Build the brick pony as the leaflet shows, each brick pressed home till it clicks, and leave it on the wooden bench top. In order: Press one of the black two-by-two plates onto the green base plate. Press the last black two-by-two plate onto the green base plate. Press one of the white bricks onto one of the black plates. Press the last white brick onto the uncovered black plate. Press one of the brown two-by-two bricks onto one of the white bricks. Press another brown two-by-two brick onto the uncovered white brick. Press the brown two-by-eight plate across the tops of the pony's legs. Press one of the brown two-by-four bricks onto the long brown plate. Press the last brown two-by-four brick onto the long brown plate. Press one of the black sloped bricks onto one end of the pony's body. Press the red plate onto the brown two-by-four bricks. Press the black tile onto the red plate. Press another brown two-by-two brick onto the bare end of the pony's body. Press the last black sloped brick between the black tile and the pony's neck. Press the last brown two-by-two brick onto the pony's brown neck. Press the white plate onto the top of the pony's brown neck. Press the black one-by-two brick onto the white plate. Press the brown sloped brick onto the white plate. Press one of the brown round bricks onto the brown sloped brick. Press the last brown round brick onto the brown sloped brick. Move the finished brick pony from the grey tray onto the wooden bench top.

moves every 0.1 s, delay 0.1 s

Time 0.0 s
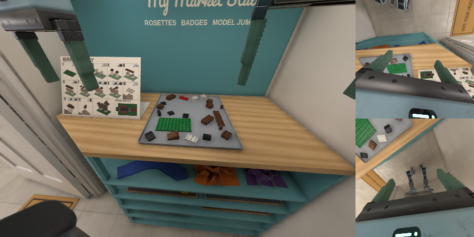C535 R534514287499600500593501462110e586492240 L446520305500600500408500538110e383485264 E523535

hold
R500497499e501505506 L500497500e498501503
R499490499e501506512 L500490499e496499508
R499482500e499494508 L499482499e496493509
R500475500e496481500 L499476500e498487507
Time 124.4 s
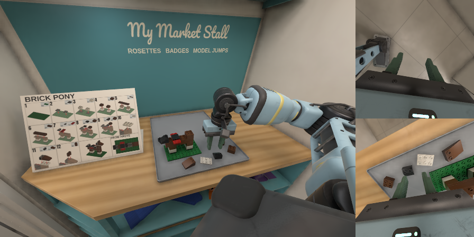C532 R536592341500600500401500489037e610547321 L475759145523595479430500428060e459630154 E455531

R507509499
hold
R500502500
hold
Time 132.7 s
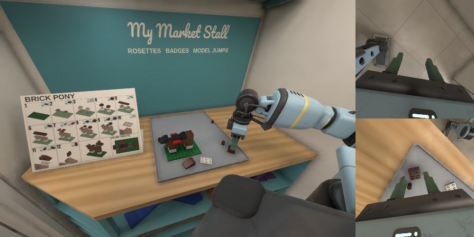C532 R559596349500600500456500410045e622547306 L475759145522595479430500428060e459630154 E455531

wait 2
R499510500500501500500
R499519501
R500518500
R500512500
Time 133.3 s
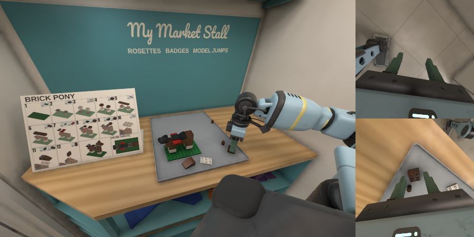C532 R559600349500600500455500411045e622546306 L475759145522595479430500428060e459630154 E455531

R500506500
hold
hold
R500500500500500500460
R500500500500500500460
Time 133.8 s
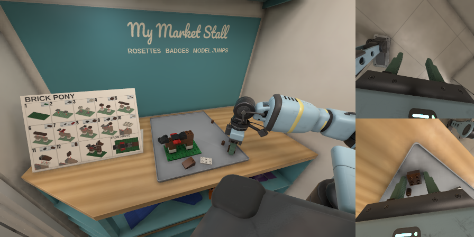C532 R559603349500600500455500411045e622546306 L475759145522595479430500428060e459630154 E455531

R500500500500500500460
R500500500500500500469
hold
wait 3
R495489500500498500500
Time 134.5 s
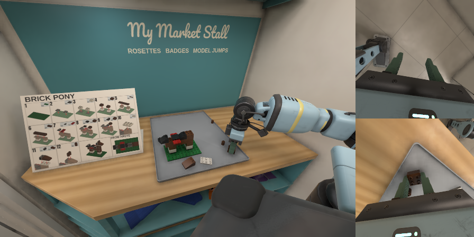C532 R559603349500600500455500411030e622546306 L475759145522595479430500428060e459630154 E455531

R487477501500495500500
R469468503500487500500
R452465504500479500500
R442463505500474500500
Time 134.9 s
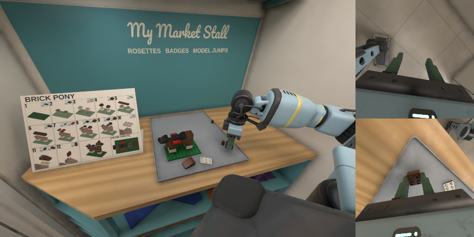C532 R552595350500600500463500407030e619546311 L475759145522595479430500428060e458630154 E455531

R439464505499473500500
R439465505499473500500
R441469505500474501500e445493537
R448480504500478501500e453491527
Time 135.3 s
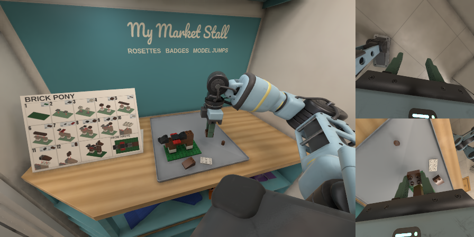C532 R527579352500600499502499400030e598546331 L475759145522595479430500428060e459630154 E455531

R459493503500482500500e463494518
R476505502500489500500
R490510501500495501500
R498508500
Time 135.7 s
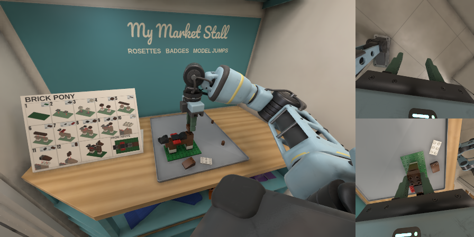C532 R509574353500600499529499404030e581544339 L475759145523595479430500428060e459630155 E455531

hold
hold
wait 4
R500501500
R500503501
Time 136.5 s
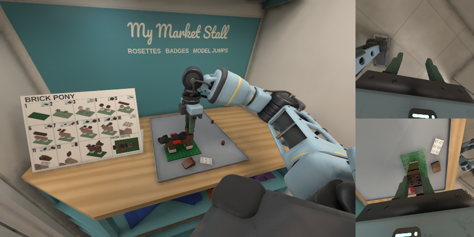C532 R509576353499600499530499405030e582545339 L475759145522595479430500428060e459630155 E455531

R500504501
R500505500
R500507500
R501509500500500499500
